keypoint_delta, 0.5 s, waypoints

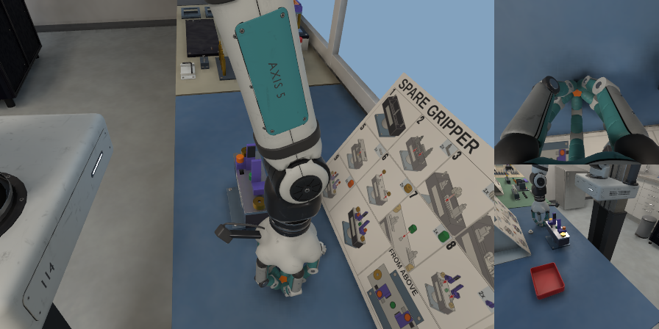R 62 533 329, 0 100 0, 83 0 55, 11, tips 0 -12 146, 12 -4 147, 9 12 147, -8 12 147, -12 -4 147. Camera 548, 0 64 77, 100 0 0

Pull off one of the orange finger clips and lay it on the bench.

R500499500497500498504500503t500498499i502500500m501501500r499501500l497499499
